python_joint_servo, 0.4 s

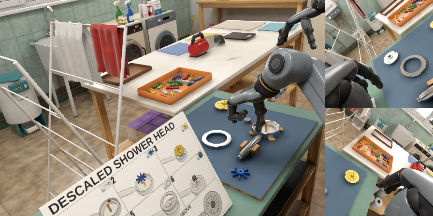R joints 97 52 -61 121 76 -97 88, 505 11 314, 0 0 -100, 100 0 0, 96, tips 17 -13 122, 29 106 123, 6 107 125, -18 107 121. L joints -17 67 36 137 64 -87 36, 438 417 201, 2 0 -100, -99 -16 -2, 40, tips 17 -7 124, 27 -83 125, 6 -44 75, -13 -40 67. Torso joints 626. Base. Camera 40 1001 633, 71 -54 -46, -65 -75 -13
right.servo_j([1.700, 0.915, -1.072, 2.112, 1.323, -1.691, 1.531])
right.gripper.move(0.096)
right.move_thumb(0.017, -0.013, 0.122)
right.move_index(0.029, 0.106, 0.123)
right.move_middle(0.006, 0.107, 0.125)
right.move_ring(-0.018, 0.107, 0.121)
left.servo_j([-0.299, 1.175, 0.626, 2.396, 1.123, -1.523, 0.621])
left.gripper.move(0.040)
left.move_thumb(0.017, -0.007, 0.124)
left.move_index(0.027, -0.083, 0.125)
left.move_middle(0.006, -0.044, 0.075)
left.move_ring(-0.013, -0.040, 0.067)
torso.move(0.626)
base.move(0.000, 0.000, 0.000)

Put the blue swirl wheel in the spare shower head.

left.servo_j([-0.444, 1.066, 0.454, 2.397, 0.849, -1.339, 0.662])
left.gripper.move(0.035)
left.move_thumb(0.017, -0.011, 0.124)
left.move_index(0.027, -0.081, 0.125)
left.move_ring(-0.013, -0.039, 0.067)
